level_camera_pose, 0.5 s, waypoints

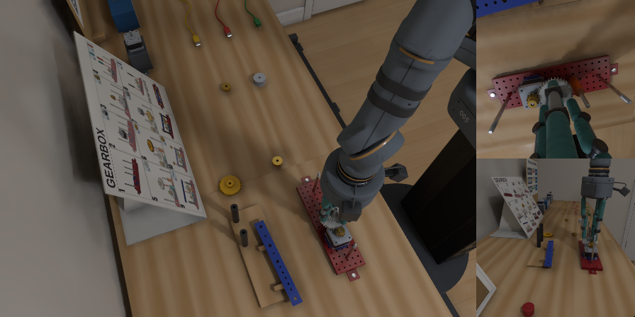R 167 787 305, -1 100 1, -78 -1 63, 32. Base. Camera 868, -4 87 49, 100 5 0
R542697326499600501422499563032 B500500500

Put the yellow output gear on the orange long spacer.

R532684331500600500421500562032
